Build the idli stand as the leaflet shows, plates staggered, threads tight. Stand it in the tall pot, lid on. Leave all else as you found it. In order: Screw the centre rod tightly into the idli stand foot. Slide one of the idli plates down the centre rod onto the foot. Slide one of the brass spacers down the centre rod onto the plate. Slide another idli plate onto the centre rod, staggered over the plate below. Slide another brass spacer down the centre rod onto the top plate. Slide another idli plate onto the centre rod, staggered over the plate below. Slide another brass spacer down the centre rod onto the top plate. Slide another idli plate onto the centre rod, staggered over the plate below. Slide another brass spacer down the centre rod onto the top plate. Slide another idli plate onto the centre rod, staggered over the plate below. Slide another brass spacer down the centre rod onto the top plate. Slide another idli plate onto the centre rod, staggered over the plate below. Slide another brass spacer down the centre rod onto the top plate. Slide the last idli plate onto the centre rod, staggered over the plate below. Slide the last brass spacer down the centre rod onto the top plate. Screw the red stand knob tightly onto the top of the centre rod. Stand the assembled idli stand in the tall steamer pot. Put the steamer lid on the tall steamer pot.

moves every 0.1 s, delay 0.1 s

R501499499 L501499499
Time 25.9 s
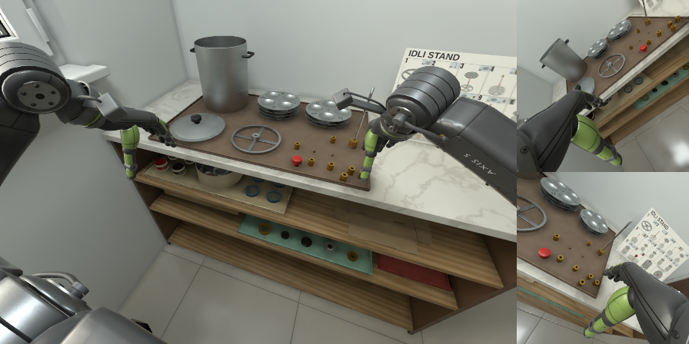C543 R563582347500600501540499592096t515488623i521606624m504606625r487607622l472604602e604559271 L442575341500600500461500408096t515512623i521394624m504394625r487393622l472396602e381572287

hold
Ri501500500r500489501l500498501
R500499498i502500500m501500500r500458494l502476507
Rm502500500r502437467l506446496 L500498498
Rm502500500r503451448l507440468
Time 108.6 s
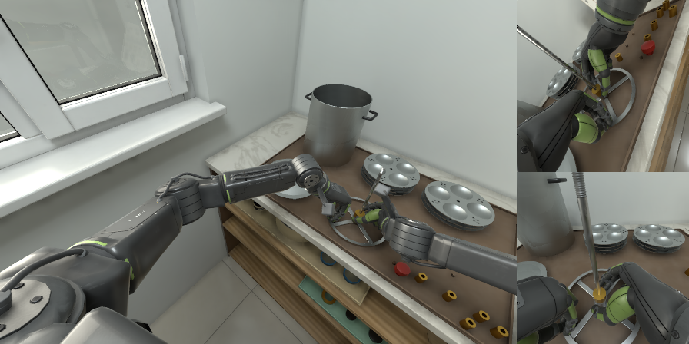C543 R576634346461579548580504559036t515521624i523573625m506573625r491540563l478540558e618569252 L554640348500600500402501479000t514456622i526453622m506448624r490457556l478458551e457592324

R502500502499465500500r500500502
R501499502500466501500l501500501
R500497503501472501500
R501497503501476500500
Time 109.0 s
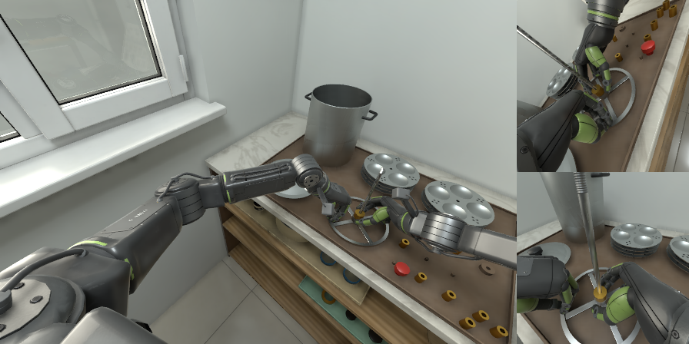C543 R576634346443579524545505589036t515521624i523573625m506573625r491540566l479539559e619559251 L553640348500600501402500479000t514456622i525453622m506448624r490457556l478458551e457592324

R502495504501479500500e472464533
R501496503501482500500e480486522
R499500499499485500500e489502513
R499500498499492500500
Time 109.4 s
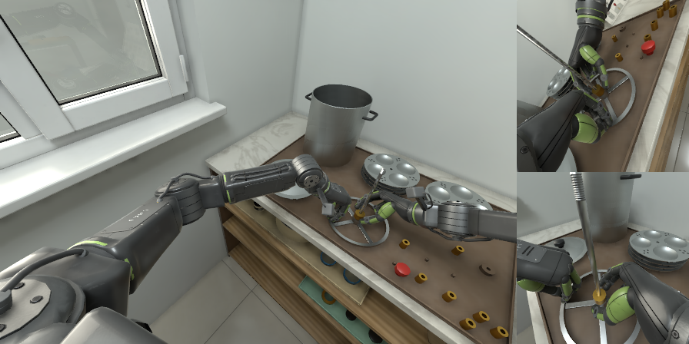C543 R577633347438578507515503599036t515521624i523573625m506573625r491540566l479539560e610546263 L554640348501600500402501479000t514456622i525454622m506447624r490457556l478458551e457592323

Li495508496
hold
hold
R500499500500499499500t500504500i501496500m500495500
R500499501
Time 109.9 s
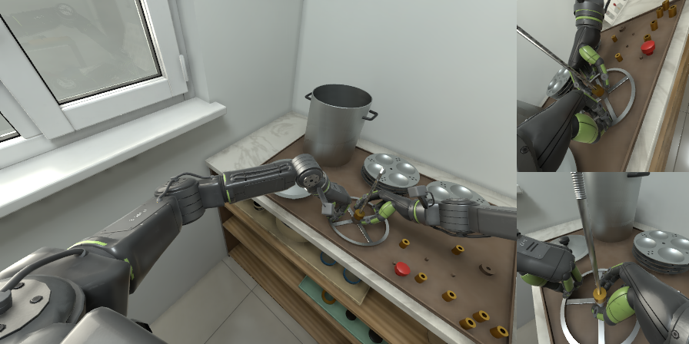C543 R577633346438579504511504599036t515521624i523573625m506573625r491540566l479539560e609546264 L554640348500600500402501479000t513456622i524454622m506447624r490457556l478458551e457592324

Rt500504500i500496500m500495500
Rt500504500i500496500m500495500
Ri500496500m500495500
Rt500503500i500496500m500499500
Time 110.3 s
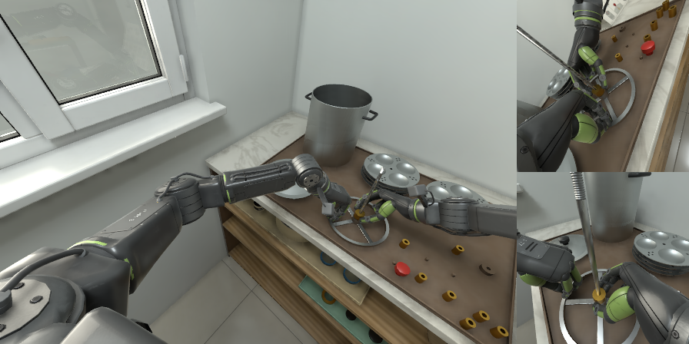C543 R577633347439579503510504599026t515526624i524568625m506567626r491540566l479539560e609546265 L554640348500600500402501479000t513456622i524454622m506447624r490457556l478458551e457592324

Rt499500500i499500500m500498499
R499500498500502500500t501514496i499494498m500492497r499501499l500500499
R499500498501511500500t503528490i498486496m499485494r500500497l500500497
R498500497501522500500t504536483i498481493m499481491r500500497
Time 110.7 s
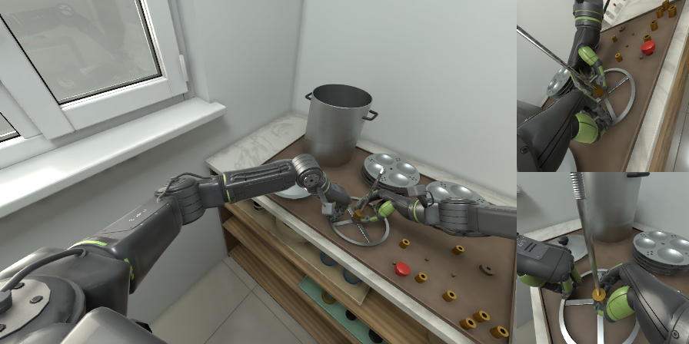C543 R577633347439579506514504599022t515529624i524566625m506565625r490540565l479540559e609546264 L554640348501600500402501479000t513456622i524454622m506447624r490457556l478458551e457592323

R497500496500527500500r500500497l501500497
R497501495499529500500t506536484i497482494m499480491r500500497
R497500495499530500500m499478490r500500497l501501498
R498500496500531500500i497481493r500500497l500500498
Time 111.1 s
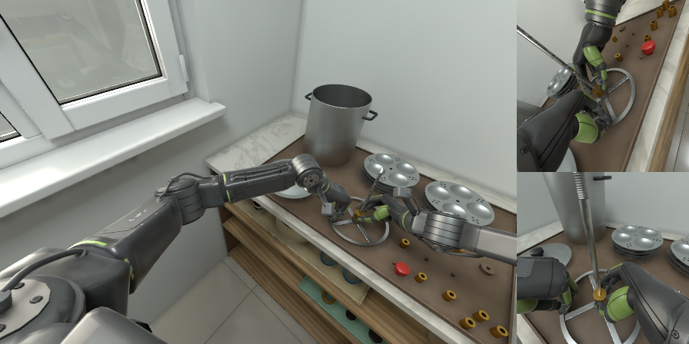C543 R577633347446579530552504585020t513531623i524566625m505565626r490540561l479540555e618556253 L553640348500600500402501479000t513456622i524454622m506447624r490457556l478458551e457592324

R497500497500530500500
R497500497500528500500m500480490r500501497l500500498
R498500498500519500500
hold
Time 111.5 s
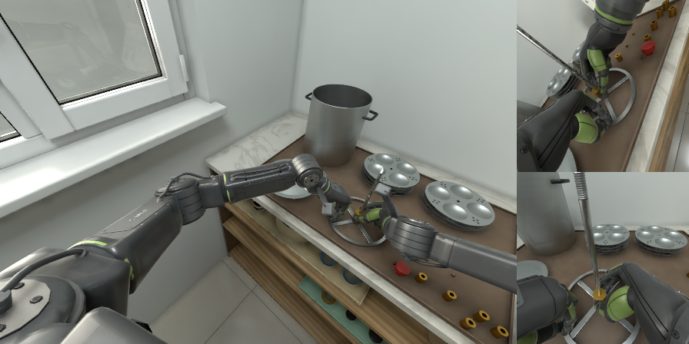C543 R577633346464579550583503556020t513530623i524565625m504565626r491540558l479540553e618568252 L554640348501600500402501479000t513456622i524454622m506447624r490457556l478458551e457592324

R500500499t508535484r499501499l500501499
hold
Rt506530488i497484494m502482492
Rt502513496i499493498m501492497
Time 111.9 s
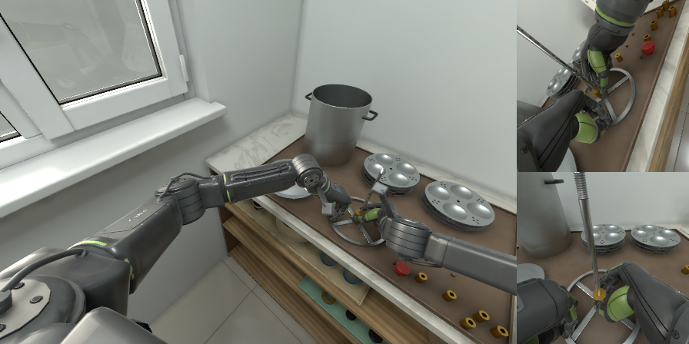C543 R577633346465579550584503554020t514530624i524565625m504565626r490541557l478541552e617569253 L554640348501600500402501479000t513456622i524454622m506447624r490457556l478458551e457592324

Rt499500500i500501500m499501500r501499500l500499501
Rt499498500i500503500m498503500
Rt499496500i500504500m499505500
Rt500492500i499507500m500508500r500499502l500500502
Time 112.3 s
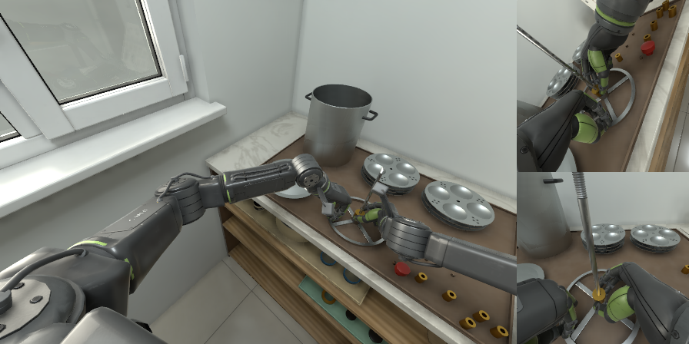C543 R577633346465579550584504553025t514527624i525568625m504567626r491540557l478540553e617569253 L554640348501600500402501479000t513456622i524454622m506447624r490457556l478458551e457592324

Ri499504500m502505500r499501505
Rt501496500m502502500r499500505l501499505
Rr500499504
Rr500499503l501499504
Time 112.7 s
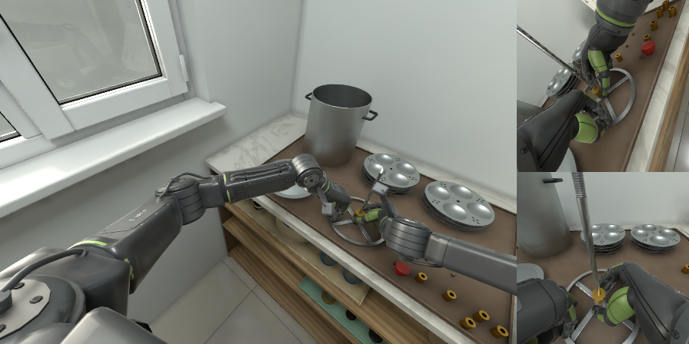C543 R577634346465579550585504553037t514521624i524573625m505573626r490540562l479539556e617569253 L554640348500600500402501479000t513456622i524454622m506447624r490457556l478458551e457592324

Rm501500500r500500502l500500502
R500499500500494500500t501501501r500500502
R501499501500486500500r500500502
R502499501500475501500
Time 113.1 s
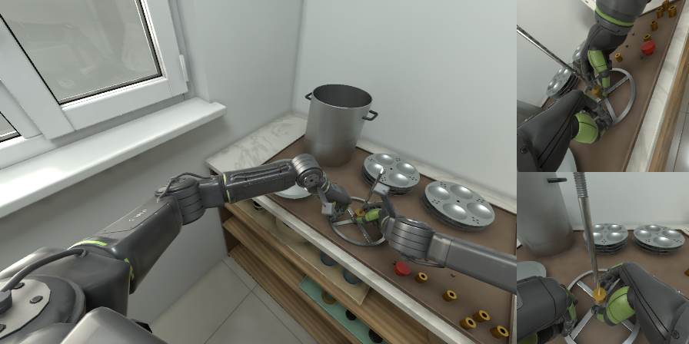C543 R577634346462579548581504559037t515521624i524573625m506573626r490540565l479539559e618569252 L554640348501600500402501479000t513456622i524454622m506447624r490457556l478458551e457592324

R501500502499465501500r500501501
R502499502500465500500
R501497503501472500500
R501497503501477500500
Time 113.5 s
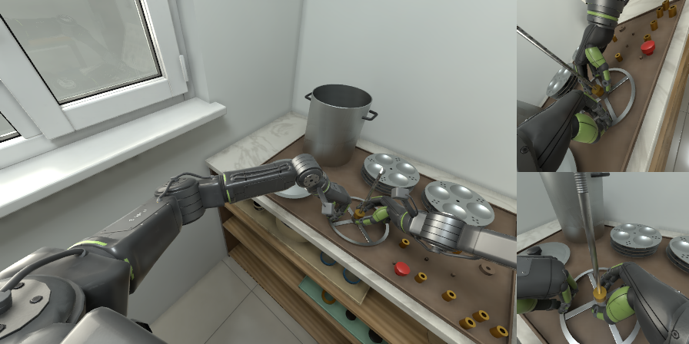C543 R576634346444579524545504589036t515522625i524573625m506573626r490540566l479539559e619560251 L553640348500600500402500479000t513456622i524454622m506447624r490457556l478458551e457592324

R502496504501479500500e472463533
R502496503501481500500e479484523
R499499499499484500500e489501513
R499500499499491500500
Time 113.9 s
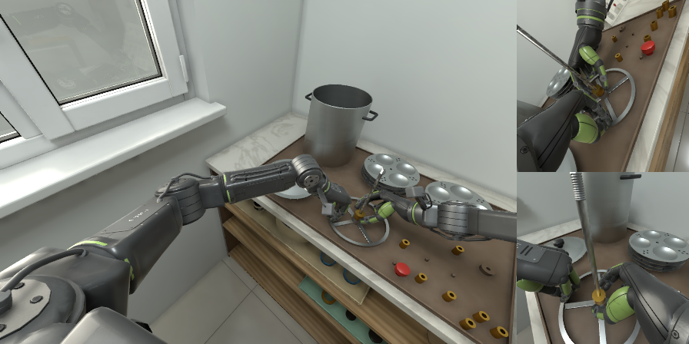C543 R577633347439579507516503599036t515522625i524573625m506573626r490540566l479539559e610546263 L554640348501600500402501479000t513456622i524454622m506447624r490457556l478458551e458592323

hold
R499499499
R499499499500500500500
hold
Rt500505500i500496500m500496500
Rt500506500i500495500m500494500
